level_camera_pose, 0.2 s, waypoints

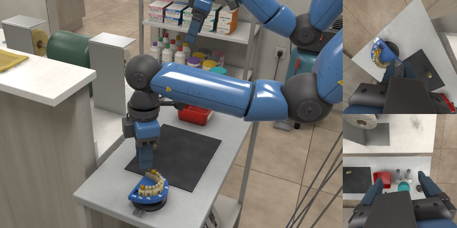R 86 399 1106, -24 97 7, 25 0 97, 94. L -45 547 656, 0 100 0, -29 0 96, 26. Base. Camera 632, 2 54 84, 100 -4 0
R521600527476597507525500597094 L489637414500600500471500596026 B500500500

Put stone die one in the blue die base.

L490638427500600500435500576026
